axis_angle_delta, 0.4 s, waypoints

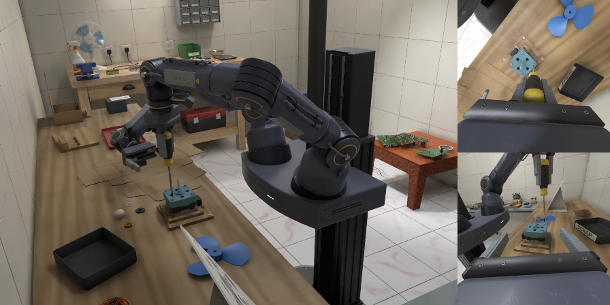R 469 -207 131, -26 96 -7, 97 26 0, 110. L 466 -26 236, 0 0 -100, 76 65 0, 29. Base. Camera 727 977 640, -38 -84 -38, -90 43 -5

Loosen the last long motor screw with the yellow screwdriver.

right position: 0.0 0.0 0.0
left position: -0.1 0.1 -1.2; rotation: 0.01 0.00 1.00 2.0; gripper: 0.0
base: 0.0 0.0 0.0
